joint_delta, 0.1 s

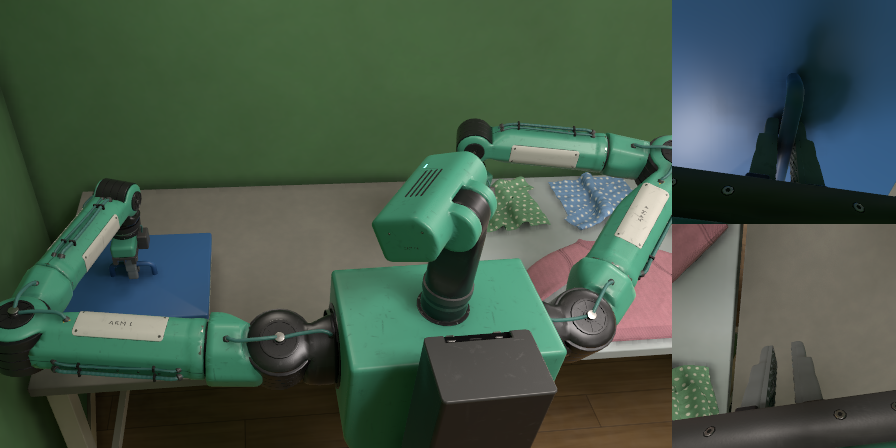R joints 116 46 -101 121 109 -88 54, 466 -173 203, 0 0 -100, -33 94 0, 15. L joints 112 84 -114 105 91 -87 -72, 486 541 88, 1 0 -100, 100 -3 1, 11. Torso joints 536. Base. Camera -585 292 1136, 74 -14 -66, -14 -99 5

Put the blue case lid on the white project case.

R500498500497501499499500 L490498494497498513499489 B500500500
